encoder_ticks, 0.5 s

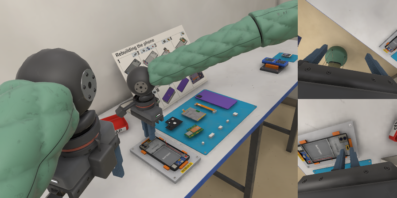R joints -52 129 38 90 114 -71 -43, 834 -487 44, 0 0 -100, 92 -40 0, 14. L joints 109 17 -87 92 108 -98 77, 730 -108 243, 0 0 -100, 0 -100 0, 110. Torso joints 499. Camera 516 69 569, 41 -75 -51, -91 -40 -13
1460,3518,2484,3067,3346,1241,1564,14,3286,2244,1063,3096,3277,934,2920,110,499

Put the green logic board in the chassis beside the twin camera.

1571,3465,2374,3142,3342,1255,2091,65,3286,2244,1063,3095,3277,934,2920,110,499
